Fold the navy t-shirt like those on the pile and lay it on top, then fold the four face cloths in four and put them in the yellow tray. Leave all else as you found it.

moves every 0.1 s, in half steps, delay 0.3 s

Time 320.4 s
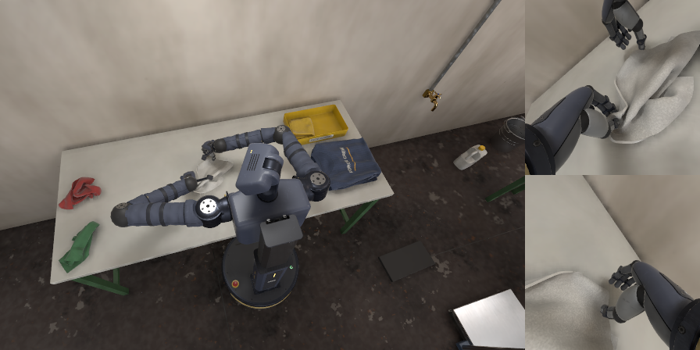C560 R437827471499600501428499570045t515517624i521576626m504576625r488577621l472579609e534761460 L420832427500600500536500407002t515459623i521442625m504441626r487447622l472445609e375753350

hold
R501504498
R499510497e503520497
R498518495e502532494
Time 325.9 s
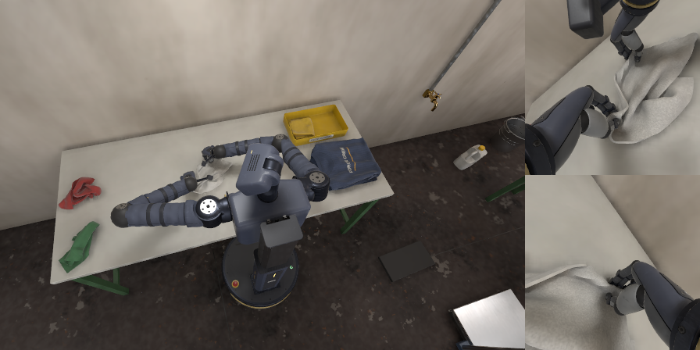C560 R435837468499600501428498569004t516541622i521559625m504560624r488557622l472559609e533774457 L420831426500600500536500407002t515459623i521442625m504441626r487447622l472445609e375753350

Ri500492498
hold
Rr500499500l500499500
Rm500498500
hold
R502504501
R502496501t501510497i499492497 L499494502
R502484501e506506500 L500488504499500502500
R503470503i499491497r500499500l500499500e508508501 L501480509499502502500
R505460504m500498499 L502472511500504500500
R509452505500500500500 L503466514500506500500
R512450507498502499500t501510496 L504464519500508500500
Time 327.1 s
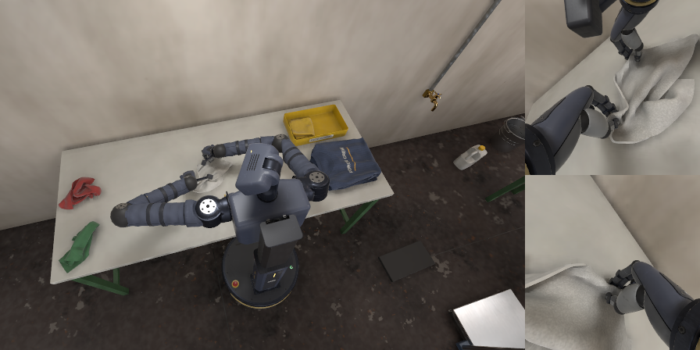C560 R436835469499600501428498570003t516542622i521560625m504560624r488556622l472558609e534774457 L420830427500600500536500407002t515459623i521442625m504441626r487447622l472445609e375753350

R518450509 L505462526500508500500
R523452513500502500500 L506460528500510500500
R528454515500504500500 L508458531500510500500
R530454516 L509458533500508500500
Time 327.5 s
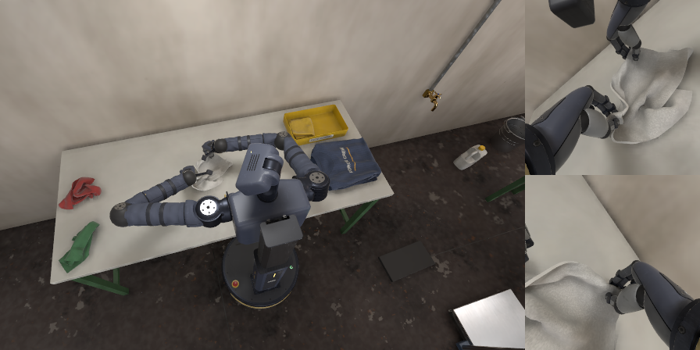C560 R438824470499600501429499570003t516542622i521560625m504559624r488556622l472557609e537771459 L420822431500600500531500405002t515459623i521442625m504441626r487447622l472445609e375751350

R534454517499502497500 L509458533500508500500
R537456521499502497500e533470515 L510456536500510500500
R539456521e536470513 L512456537502510501500e505476532
R540458519500502500500e536474512 L514458537502510501500
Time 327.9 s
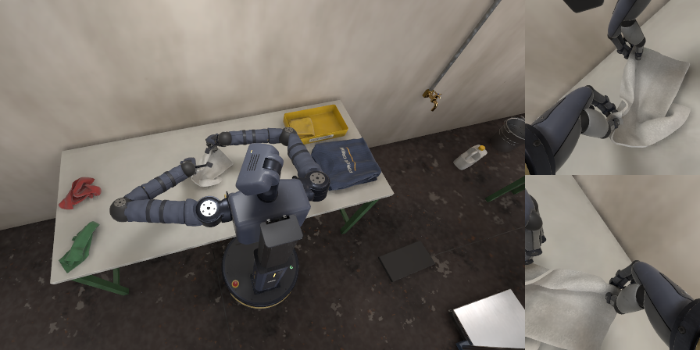C560 R444814473499600501430499571003t516542622i521560625m504559624r488556622l472557609e542767462 L422813438500600500525500403002t515459623i521442625m504441626r487447622l472445609e375749354

R540458517500504500500 L514458537500508500500
R540458519 L514458535500508500500
R538460519498502499500 L514460535500510500500
R539460517 L515462534500510500500
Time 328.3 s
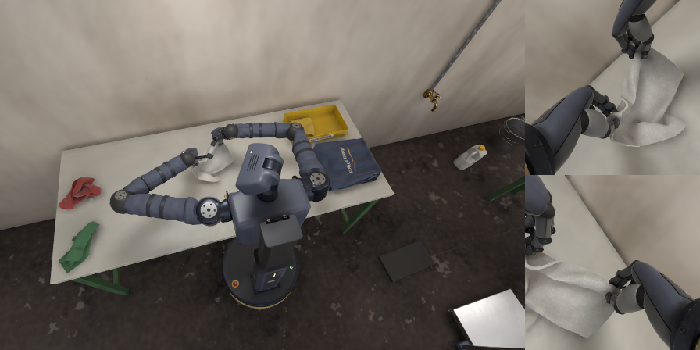C560 R453805478500600501431499573003t516542622i521560625m504559624r488556622l472557609e550761465 L425804446500600500518500402002t515459623i521442625m504441626r487447622l472445609e375744360

R539460515500502500500 L516462532502510501500
R539462515 L518462531502510501500
R537462514500502500500 L518462531502510501500
R537462514500504500500 L520464531503510499500
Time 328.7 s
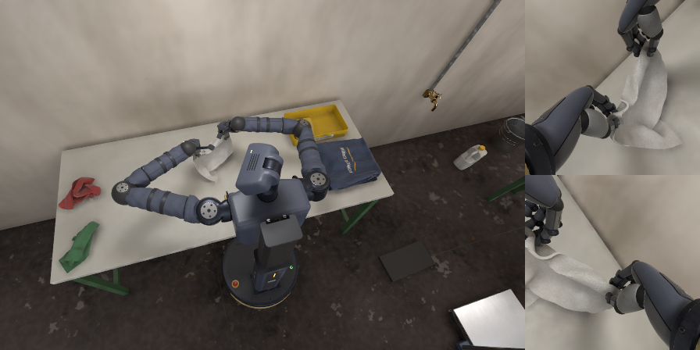C560 R461796482500600500433500574003t516542622i521560625m504559624r488556622l472557609e558756467 L428795454500600500511500401002t515459623i521442625m504442626r487447622l472445609e377740368

R539464515 L523464530503510499500
R541464516502502501500 L525464531502510501500
R541464516502502501500e539478500 L527464531502510501500
R542464514502502501500 L528466532502510501500
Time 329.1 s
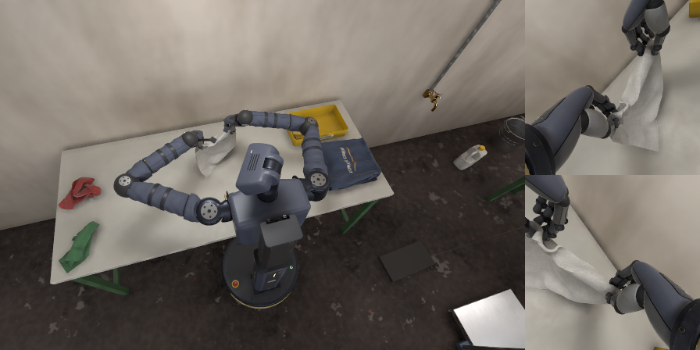C560 R470787485499600501434499575003t516542622i521560625m504559624r488556622l472557609e566753467 L432787460500600501503501400002t516459623i521442625m504442626r487447622l472445609e379736374

R542466514 L528466532503510499500
R543466516500502500500 L529466530503510499500
R543466516500504500500 L531466531502510501500
R546468515502504501500 L533468532502510501500
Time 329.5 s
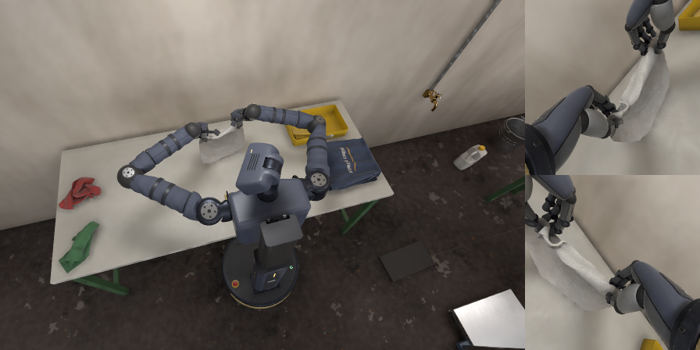C560 R479779488498600502435497576003t516542622i521560625m504559624r488556622l472557609e574749467 L438779468500600502495502400002t516459623i521442625m504442626r487447622l472445609e382732381

R546468513 L535468531503510499500e524480533
R546468515502502501500 L535468531503510499500e525478531
R544472514 L532470529502508501500
R538476512 L529474526502508501500
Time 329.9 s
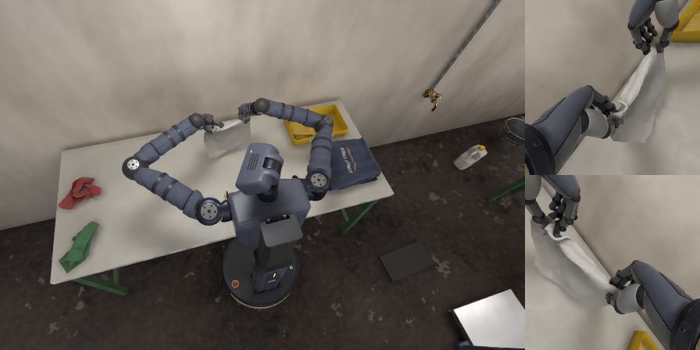C560 R489772492498600503437496578003t516542622i521560625m504559624r488556622l472557609e582746466 L445772475500600504487504401002t516459623i521442625m504442626r487447622l472445609e386728389

R529482509500502500500 L523480519503508499500
R521486506 L517486513
R512492502 L509492505500502500500
hold
